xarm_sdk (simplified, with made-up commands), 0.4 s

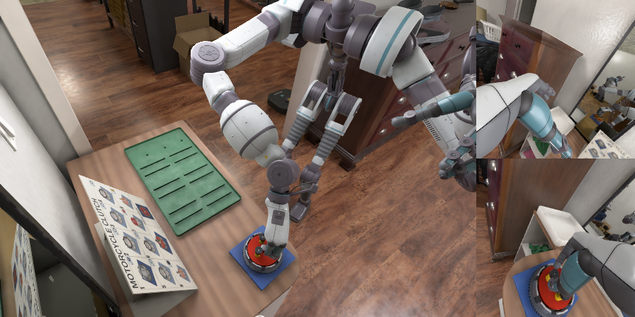R 753 241 95, 3 2 -100, 89 45 4, 14, tips 21 34 153, 23 82 155, 8 54 93. L 598 408 557, 67 -50 -54, -64 -76 -9, 119, tips 21 14 152, 30 -130 154, 6 -130 154. Base. Camera 1135 363 899, -54 -41 -73, -64 76 5
right.set_servo_cartesian([752.8, 241.4, 95.5, 177.8, 0.1, 116.8])
right.set_gripper_position(97)
right.move_thumb(20.8, 34.0, 153.4)
right.move_index(22.9, 81.9, 154.9)
right.move_middle(8.4, 54.0, 92.8)
left.set_servo_cartesian([598.1, 407.8, 557.4, -170.7, -56.6, -47.7])
left.set_gripper_position(850)
left.move_thumb(21.4, 13.5, 151.9)
left.move_index(29.9, -129.6, 153.6)
left.move_middle(5.8, -130.1, 154.5)
base.move(0.0, 0.0, 0.0)

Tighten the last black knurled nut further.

right.set_servo_cartesian([748.3, 245.5, 95.5, 177.7, 0.0, 116.6])
right.set_gripper_position(95)
right.move_thumb(20.1, 34.1, 153.4)
right.move_index(22.5, 81.8, 154.8)
right.move_middle(8.3, 54.1, 93.0)
left.set_servo_cartesian([597.9, 407.5, 557.4, -170.7, -56.6, -47.7])
base.move(0.2, 0.0, 0.0)
